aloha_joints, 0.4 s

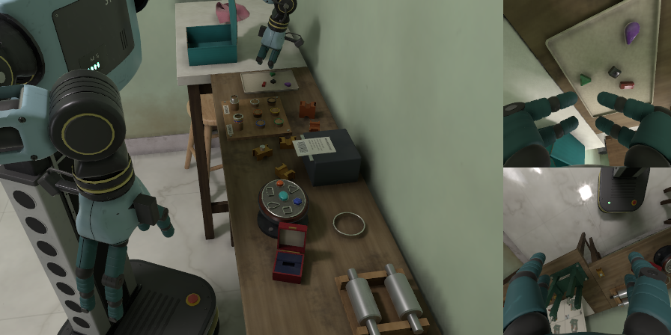R joints 6 104 0 128 -75 86 127, 353 -341 264, 0 0 -100, 0 100 0, 112, tips 19 -66 131, 19 66 131, -19 66 131, -19 -66 131. L joints 87 99 -121 79 -87 71 -107, 224 632 38, -25 -2 -97, 6 -100 1, 22, tips 19 19 109, 19 -19 109, -19 -19 109, -19 19 109. Torso joints 758. Base. Camera 620 -629 717, -26 72 -64, 95 32 -1
[1.524, 1.728, -2.107, 1.373, -1.511, 1.242, -1.872, 0.19, 0.019, 0.019, 0.109, 0.019, -0.019, 0.109, -0.019, -0.019, 0.109, -0.019, 0.019, 0.109, 0.100, 1.821, 0.009, 2.230, -1.304, 1.505, 2.210, 1.00, 0.019, -0.066, 0.131, 0.019, 0.066, 0.131, -0.019, 0.066, 0.131, -0.019, -0.066, 0.131, 0.758, 0.000, 0.000, 0.000]

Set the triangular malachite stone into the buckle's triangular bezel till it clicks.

[1.507, 1.707, -2.133, 1.345, -1.491, 1.196, -1.878, 0.19, 0.019, 0.019, 0.109, 0.019, -0.019, 0.109, -0.019, -0.019, 0.109, -0.019, 0.019, 0.109, 0.100, 1.822, 0.009, 2.231, -1.304, 1.505, 2.211, 1.00, 0.019, -0.066, 0.131, 0.019, 0.066, 0.131, -0.019, 0.066, 0.131, -0.019, -0.066, 0.131, 0.758, 0.000, 0.000, 0.000]
